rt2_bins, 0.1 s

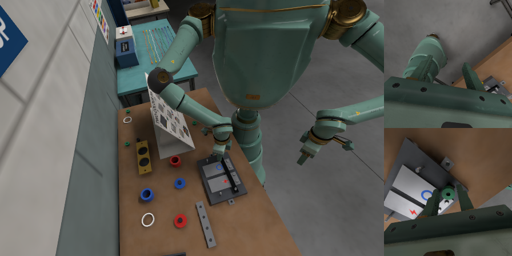R 335 -113 51, 0 0 -100, -99 12 0, 37. L 337 225 142, -1 0 -100, 84 -54 0, 66. Base. Camera 802 -66 806, -61 -23 -76, -24 97 -10

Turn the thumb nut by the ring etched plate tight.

0 127 128 128 128 128 129 255 128 128 128 128 128 128 103 128 128 128
